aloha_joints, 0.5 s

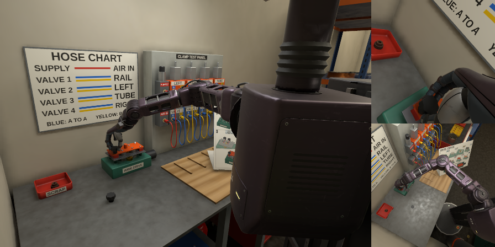R joints 87 74 -104 83 66 -43 45, 529 -466 122, 1 2 -100, 93 -38 0, 24, tips 10 21 104, 20 57 105, 5 57 105, -8 34 51, -18 33 46. Torso joints 726. Base. Camera 203 325 497, 4 -95 -30, -100 -5 4
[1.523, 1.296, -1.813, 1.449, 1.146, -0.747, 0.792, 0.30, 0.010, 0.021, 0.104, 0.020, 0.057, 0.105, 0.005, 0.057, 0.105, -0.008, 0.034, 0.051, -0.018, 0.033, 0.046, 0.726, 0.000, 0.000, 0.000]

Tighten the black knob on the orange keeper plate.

[1.548, 1.033, -1.868, 1.336, 0.972, -1.392, 1.884, 0.12, 0.016, 0.033, 0.101, 0.019, 0.050, 0.103, 0.005, 0.050, 0.102, -0.008, 0.035, 0.047, -0.018, 0.034, 0.043, 0.730, 0.000, 0.000, 0.000]
